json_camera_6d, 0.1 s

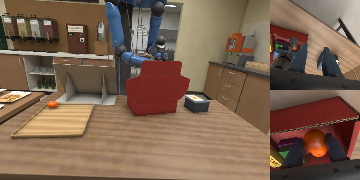R 179 60 1002, 3 100 2, 96 -3 28, 51. L 215 -169 1126, 5 100 8, 92 -8 39, 34. Base. Camera 424, 6 -95 -32
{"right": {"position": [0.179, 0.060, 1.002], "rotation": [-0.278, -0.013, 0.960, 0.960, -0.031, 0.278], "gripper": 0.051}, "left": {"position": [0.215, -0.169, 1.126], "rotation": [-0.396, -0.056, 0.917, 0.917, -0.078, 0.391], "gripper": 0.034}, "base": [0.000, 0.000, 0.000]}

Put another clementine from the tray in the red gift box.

{"right": {"position": [0.178, 0.079, 1.009], "rotation": [-0.289, -0.008, 0.957, 0.957, -0.040, 0.288], "gripper": 0.042}, "left": {"position": [0.215, -0.169, 1.125], "rotation": [-0.395, -0.056, 0.917, 0.917, -0.078, 0.391], "gripper": 0.034}, "base": [0.000, 0.000, 0.000]}
